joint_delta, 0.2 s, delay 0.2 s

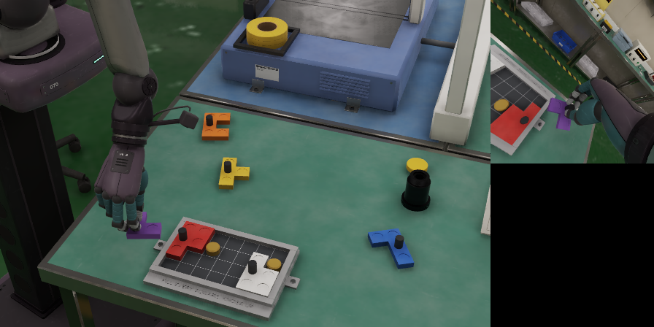R joints 5 39 -1 125 86 -31 -29, 434 -127 106, -1 1 -100, 38 -92 -2, 7, tips 15 37 125, 22 60 123, 4 58 122, -10 40 66, -21 39 60. Torso joints 762. Base. Camera 1142 -744 980, -46 62 -63, 81 59 -2

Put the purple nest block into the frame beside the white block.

R517513502457325569472493t500513496i499495498m501494497r500500500l500500500 B500500500
